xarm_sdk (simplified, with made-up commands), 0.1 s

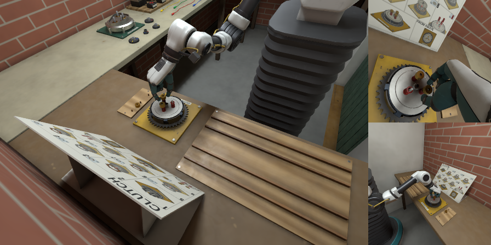R 518 -386 87, 0 0 -100, 90 -44 0, 12, tips 15 28 125, 15 67 125, 7 43 71, -10 41 61, -22 40 56. Base. Camera 917 -17 558, -53 -38 -76, -52 85 -6
arm.set_servo_cartesian([518.0, -385.7, 87.2, 179.9, 0.2, 63.8])
arm.set_gripper_position(109)
arm.move_thumb(14.9, 27.7, 124.5)
arm.move_index(15.1, 66.7, 125.1)
arm.move_middle(6.8, 43.5, 70.8)
arm.move_ring(-9.5, 40.7, 61.5)
arm.move_little(-21.8, 40.5, 56.0)
base.move(0.0, 0.0, 0.0)

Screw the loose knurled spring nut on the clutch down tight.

arm.set_servo_cartesian([518.1, -385.1, 87.5, 180.0, 0.0, 91.6])
arm.set_gripper_position(112)
arm.move_thumb(15.2, 28.0, 124.5)
arm.move_index(14.8, 66.4, 125.1)
arm.move_middle(5.8, 43.4, 72.8)
arm.move_ring(-9.6, 40.6, 64.2)
arm.move_little(-21.6, 40.1, 57.6)
base.move(0.1, 0.0, 0.0)
